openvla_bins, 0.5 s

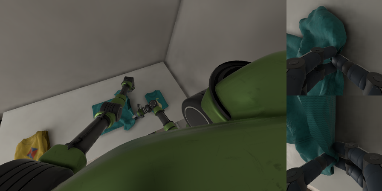R -78 210 891, -50 55 67, 77 -6 63, 0, tips 0 -5 146, 12 6 148, -12 5 146. L -189 -28 1004, -55 44 71, 76 -7 64, 0, tips 0 6 145, 12 -6 148, -12 -2 145. Base. Camera 940, 0 -43 -90

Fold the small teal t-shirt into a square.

133 128 134 128 128 128 0 128 128 128 128 128 128 128 128 128 133 128 134 128 128 128 0 128 128 128 128 128 128 128 128 128 128 128 128
